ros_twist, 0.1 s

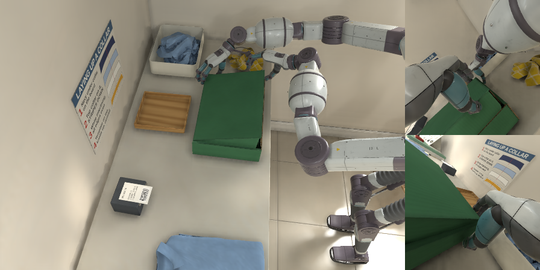R 918 -391 69, 26 23 -94, 70 63 34, 78, tips 21 7 153, 31 104 155, 6 108 154. L 680 -353 187, 44 -8 -90, -84 33 -44, 79, tips 21 -11 153, 30 -110 154, 6 -110 154. Base. Camera 787 871 1290, 8 -60 -80, -99 -13 0

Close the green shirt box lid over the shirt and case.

right_twist: {linear: {x: 0.000, y: 0.000, z: 0.000}, angular: {x: 0.00, y: 0.00, z: 0.00}}
right_gripper: {position: 0.076}
right_thumb: {thumb_x: 0.000, thumb_y: 0.000, thumb_z: 0.000}
right_index: {index_x: -0.004, index_y: 0.015, index_z: -0.005}
right_middle: {middle_x: 0.000, middle_y: 0.000, middle_z: 0.000}
left_twist: {linear: {x: -0.023, y: -0.003, z: -0.021}, angular: {x: -0.05, y: 0.06, z: -0.04}}
left_gripper: {position: 0.076}
left_thumb: {thumb_x: 0.000, thumb_y: 0.000, thumb_z: 0.000}
left_index: {index_x: 0.000, index_y: 0.000, index_z: 0.000}
left_middle: {middle_x: 0.000, middle_y: 0.000, middle_z: 0.000}
cmd_vel: {linear: {x: 0.000, y: 0.000}, angular: {z: 0.00}}
